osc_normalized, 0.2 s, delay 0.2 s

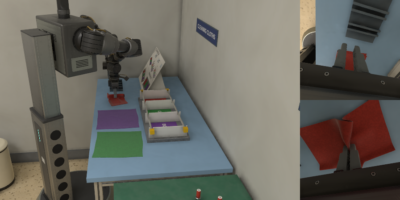R 402 88 834, 0 0 -100, -51 -86 -1, 3. L 468 246 907, 0 0 -100, 86 -51 0, 16. Base. Camera -606 -1540 1662, 57 71 -41, 78 -63 1

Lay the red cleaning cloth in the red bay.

[0.079, -0.074, 0.228, 0.131, -0.081, -0.013, 0.92, 0.000, 0.000, 0.000, 0.000, 0.000, 0.000, 0.71, 0.000, 0.000, 0.000]
